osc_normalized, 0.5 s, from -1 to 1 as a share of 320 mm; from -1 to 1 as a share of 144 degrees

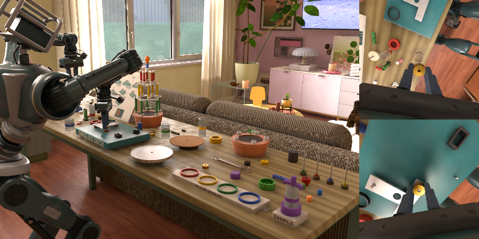R 378 -13 70, 0 0 -100, -72 -69 0, 24. L 341 210 262, 0 0 -100, -100 -9 0, 25. Base. Camera -544 -1476 562, 67 69 -26, 72 -70 0

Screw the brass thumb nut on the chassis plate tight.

[0.000, 0.000, 0.000, 0.000, 0.000, 0.000, 0.35, 0.000, 0.000, 0.000, 0.000, 0.000, 0.000, 0.61, 0.000, 0.000, 0.000]
